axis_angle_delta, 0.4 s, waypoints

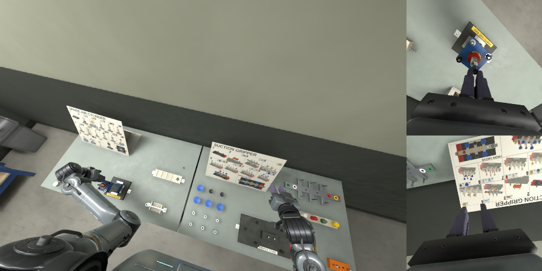R 363 -300 314, 71 0 -71, 0 100 -1, 30. L 179 622 169, 0 0 -100, -48 88 0, 9. Base. Head 15 64. Camera 220 16 992, 42 11 -90, 26 -97 0

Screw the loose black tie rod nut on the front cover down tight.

right position: 0.0 0.0 0.0
left position: 0.1 -0.9 0.0; rotation: 0.00 0.00 -1.00 54.9; gripper: 0.6
base: 0.0 0.0 0.0
head: 0.1 0.0
